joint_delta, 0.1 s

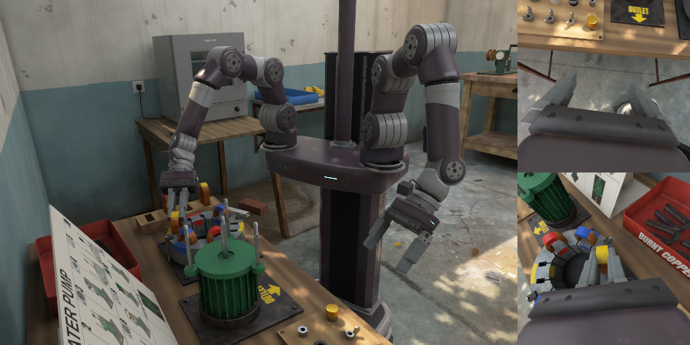R joints 11 17 46 87 -80 -38 -141, 558 -151 108, 60 49 -63, 64 -77 1, 18. L joints 48 9 43 112 87 40 23, 379 333 77, 59 -29 -75, -46 -89 -2, 94. Torso joints 627. Base. Camera 1075 573 532, -72 -61 -35, -63 77 -5

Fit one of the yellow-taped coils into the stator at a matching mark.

R501512516489523496471482 L500500500501500500500500
